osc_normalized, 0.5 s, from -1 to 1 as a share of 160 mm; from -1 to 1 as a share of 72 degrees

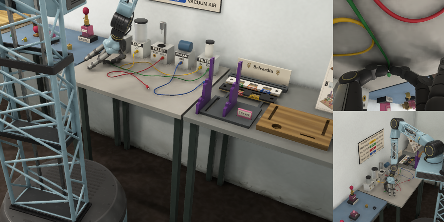R 516 -37 6, 21 36 -91, -72 69 10, 2, tips 0 -14 157, 30 125 157, 0 12 160, -30 125 157. Camera -1152 -865 830, 82 25 -52, 31 -95 3

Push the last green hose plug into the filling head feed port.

[0.000, 0.000, 0.000, 0.000, 0.000, 0.000, 1.00, 0.000, 0.071, -0.046, 0.000, -0.036, 0.028, 0.000, -0.123, -0.079, 0.000, -0.040, 0.030]
